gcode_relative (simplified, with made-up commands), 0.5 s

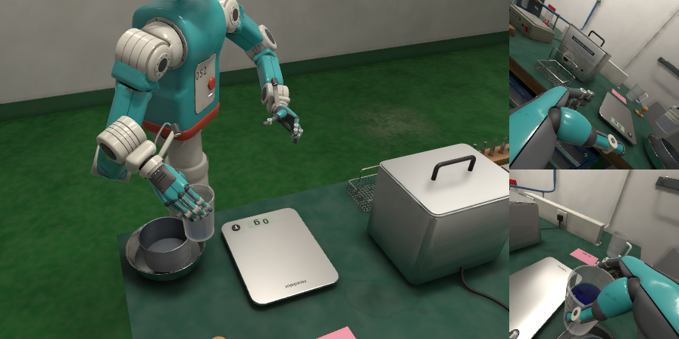R 255 -320 170, 45 43 -79, 77 -63 10, 53, tips 9 -5 81, 14 58 83, 3 58 83, -9 56 81, -18 56 72. L 256 34 123, -3 -100 -4, -99 2 14, 63, tips 10 8 81, 14 -69 82, 3 -70 83, -8 -70 80, -19 -69 68. Camera 579 -795 641, -35 74 -58, 91 42 0

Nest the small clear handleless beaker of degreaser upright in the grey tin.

T1 G91 G1 X-68.5 Y-4.8 Z-4.2 A-0.2 B0.0 C3.7 S37.3
T1 M100 (thumb) 1.0 1.2 -0.9
T1 M100 (ring) 0.4 1.1 0.1
